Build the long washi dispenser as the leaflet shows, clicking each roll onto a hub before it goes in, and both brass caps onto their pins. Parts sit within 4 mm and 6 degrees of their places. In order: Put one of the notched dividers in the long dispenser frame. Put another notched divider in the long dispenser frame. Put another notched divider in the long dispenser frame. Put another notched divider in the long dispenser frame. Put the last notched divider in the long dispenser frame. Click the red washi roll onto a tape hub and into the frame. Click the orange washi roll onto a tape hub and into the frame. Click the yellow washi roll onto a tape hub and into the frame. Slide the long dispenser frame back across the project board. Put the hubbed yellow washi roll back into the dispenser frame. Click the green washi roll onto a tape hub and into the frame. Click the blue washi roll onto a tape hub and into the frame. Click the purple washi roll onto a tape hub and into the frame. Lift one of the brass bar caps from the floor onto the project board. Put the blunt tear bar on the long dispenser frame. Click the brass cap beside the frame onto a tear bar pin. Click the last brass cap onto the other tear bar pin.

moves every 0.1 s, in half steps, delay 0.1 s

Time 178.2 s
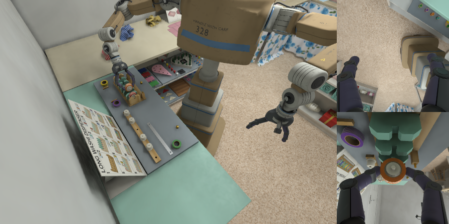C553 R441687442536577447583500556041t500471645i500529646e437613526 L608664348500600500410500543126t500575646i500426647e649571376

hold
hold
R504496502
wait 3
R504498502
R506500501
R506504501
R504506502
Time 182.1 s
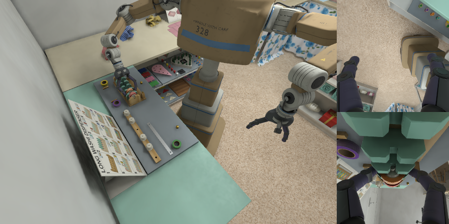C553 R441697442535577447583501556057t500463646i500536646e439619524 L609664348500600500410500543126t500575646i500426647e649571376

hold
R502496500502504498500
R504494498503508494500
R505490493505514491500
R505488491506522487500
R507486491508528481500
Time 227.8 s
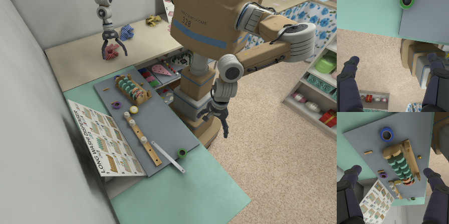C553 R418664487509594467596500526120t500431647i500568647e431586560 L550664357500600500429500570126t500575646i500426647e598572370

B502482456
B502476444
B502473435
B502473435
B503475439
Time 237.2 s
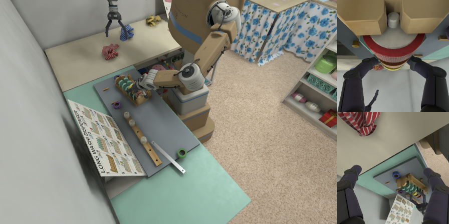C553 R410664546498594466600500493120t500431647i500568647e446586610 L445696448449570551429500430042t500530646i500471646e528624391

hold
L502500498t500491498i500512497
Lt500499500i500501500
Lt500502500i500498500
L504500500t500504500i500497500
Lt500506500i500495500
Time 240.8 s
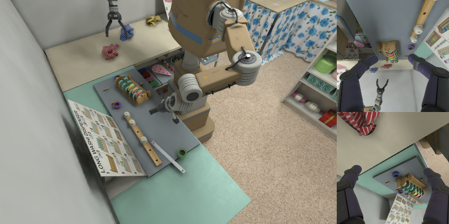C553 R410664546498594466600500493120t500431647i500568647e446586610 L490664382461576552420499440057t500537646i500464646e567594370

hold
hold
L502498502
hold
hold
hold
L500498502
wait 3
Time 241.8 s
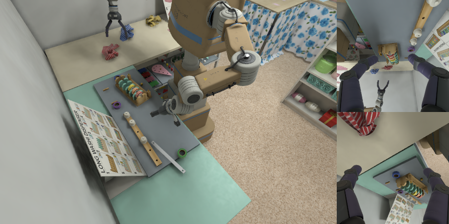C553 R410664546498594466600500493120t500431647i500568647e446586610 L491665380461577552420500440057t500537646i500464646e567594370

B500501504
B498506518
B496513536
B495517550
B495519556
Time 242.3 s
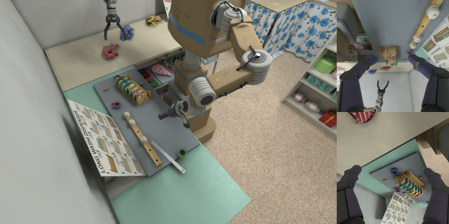C553 R410665534500594466600500501120t500431647i500568647e442586603 L503664375458577548424500435057t500537646i500464646e576594369

B495519555
B496515545
B497509528
R499500506 B499505515
B499507519
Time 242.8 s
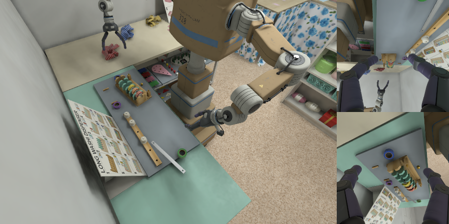C553 R413664507505594466599500516120t500431647i500568647e434586579 L530665364451576542435500424057t500537646i500464646e604594371

B499512534
B499517549
B500519556
B499519556
B499517548
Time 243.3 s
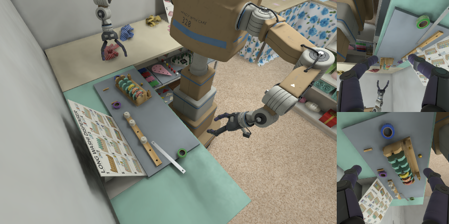C553 R419664480511594468595500531120t500431647i500568647e429586557 L557665357445577533448500415057t500537646i500464646e626594375

B500511531
B500505516
B501505516
B502510530
B503516546
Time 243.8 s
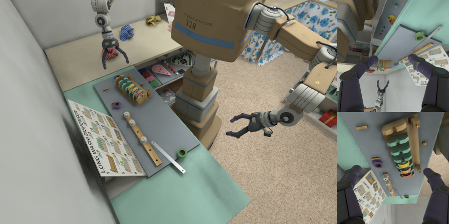C553 R424665464514594469591500541120t500431647i500568647e427586539 L573664356442577527457499410057t500537646i500464646e644594380

B503519556
B504519558
B503517551
B502512534
B501506518
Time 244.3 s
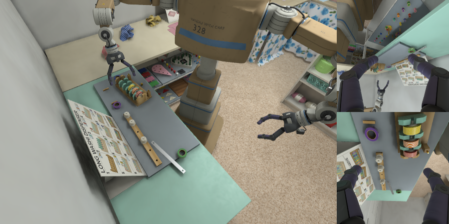C553 R440664432519594472582500557120t500431647i500568647e427586508 L607665353438576516474500403057t500537646i500464646e670594392

B502504514
B504509528
B507514544
B508518553
B508519557
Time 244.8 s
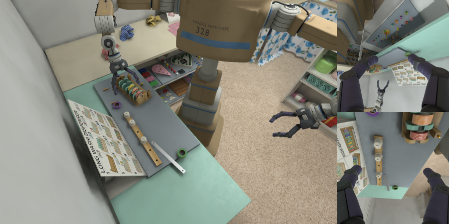C553 R449665415523594474575500566120t500431647i500568647e429586489 L624664355437577509485500401057t500537646i500464646e682594399

B507516550
B505511536
B503506519
hold
hold
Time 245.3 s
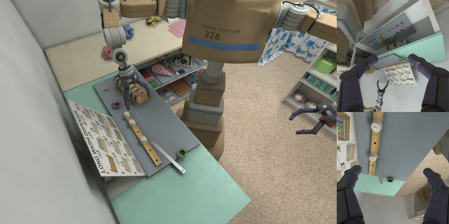C553 R465664395525594477566500575120t500431647i500568647e435586463 L646665359435576501498499400057t500537646i500464646e700594412

hold
hold
hold
hold
hold
R502516500496496502500t500505500i500495500
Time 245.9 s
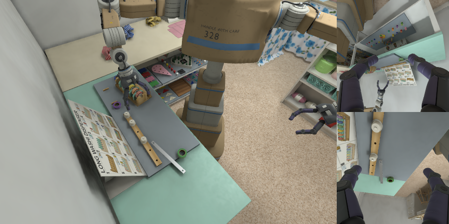C553 R465664395526594477566500575120t500431647i500568647e435586463 L645665359436577501498500400057t500537646i500464646e699594412

R508534497493488505500t500512500i500488500
R520540485483474512500i500488500
R535536474474462519500t500508499i500489500
R548528466471452526500t500505499i500488500
R557520459468446532500t500504500i500488500
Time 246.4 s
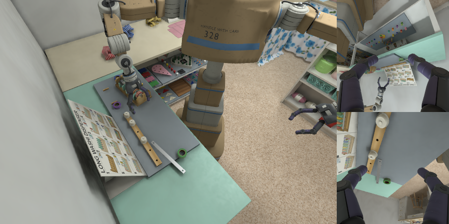C553 R468672391522593471551514585095t500443646i500555647e436589461 L645665359436577501498500400057t500537646i500464646e699594412

R561514452468446534500t500506500i500488500
R562510448470446536500t500508500i500495500
R566508448470446538500t500509500i500495500e536502433
R568508447471448540500t500508500
R568508445473450542500t500503500i500499500
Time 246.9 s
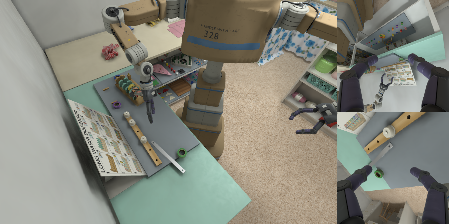C553 R484677378511589456497545589072t500454646i500542647e442591447 L645665359436577501498500400057t500537646i500464646e699594412

R566508446475452543500t500501500i500491499
R566510448478452547500t500504500i500499500
R564514448480454547500t500507499i500491499
R566516448480454551500t500503500i500503500
R562518450480456551500i500503500
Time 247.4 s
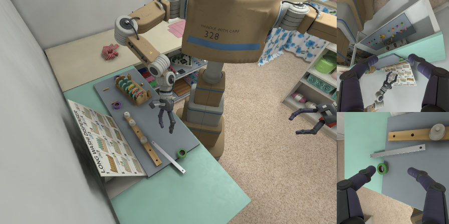C553 R501680362500581441441548565059t500461646i500536646e459594428 L645665359436577501498500400057t500537646i500464646e699594412

R561526452482456555500
R555532453484458554500
R548540460486462554500
R539546469488468548500e581558486
R524546483492480533500e548562500
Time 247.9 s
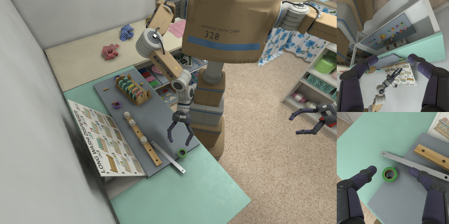C553 R516688348489569428406515529061t500461646i500538646e484600415 L646665359436577501498500400057t500537646i500464646e699594412

R507542495496490519500
R500526500
R500508502498498502500
R498498502
hold
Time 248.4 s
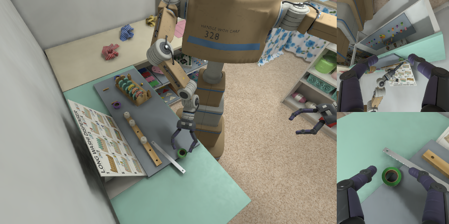C553 R520697345485564425402499519061t500461646i500538646e492610415 L645665359436577501498500400057t500537646i500464646e699594412

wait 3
R496498502
hold
hold
R498496504
hold
R500500502500500498500
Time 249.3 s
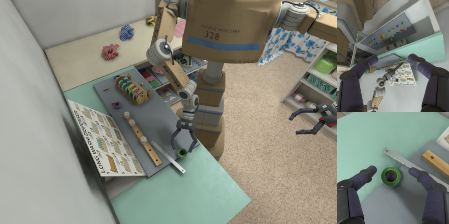C553 R519697345485564425402499519061t500461646i500538646e492610415 L646665359436576501498500400057t500537646i500464646e699594412

R500510502
R502520502e501526508
R502528502500498500500e503534510
R498532504e507534509
R498532504e507534511
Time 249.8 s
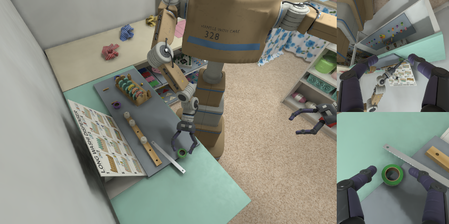C553 R520702345486565425402500518061t500461646i500538646e492614416 L646665359436577501498500400057t500537646i500464646e699594412

R498526502t500505500i500495500e507532511
R498518502
R500508504t500505500i500495500
R498502504
Rt500508498i500489498
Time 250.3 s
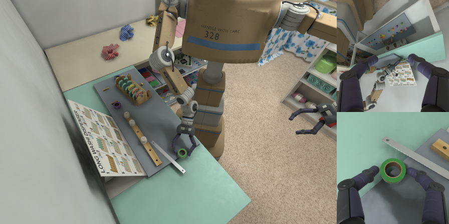C553 R520708345486564425402500518051t500466646i500534646e494620418 L646665359436576501498500400057t500537646i500464646e699594412

Rt500504499i500495499
Rt500507498i500490498
Rt500513497i500482495
Rt500516496i500476493
hold
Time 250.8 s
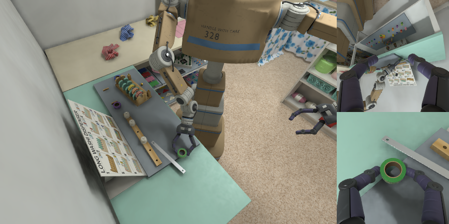C553 R520708345486564425402500518043t500470645i500530646e494620418 L646665359436576501498500400057t500537646i500464646e699594412

Rt500516496i500476493
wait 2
R498480502
R496462502
R485448506500506500500
R467440512502514498500
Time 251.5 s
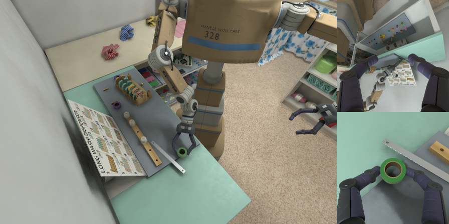C553 R520705345486564425402500518042t500471645i500529646e492617418 L646665359436576501498500400057t500537646i500464646e699594412

R436444522502522500500
R407450531502528500500
R390462538502532500500
R384470538502532500500
R382478539500532502500
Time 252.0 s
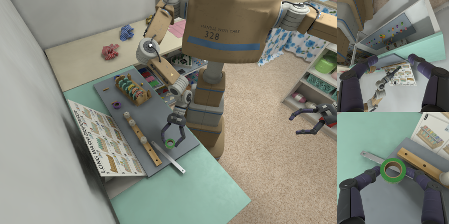C553 R502692352473566430407501537042t500471645i500529646e477611420 L645665359436576501498500400057t500537646i500464646e699594412

R384484538500534502500
R392500537500534502500
R409518533498530502500
R440532521498520502500
R473536511498510502500
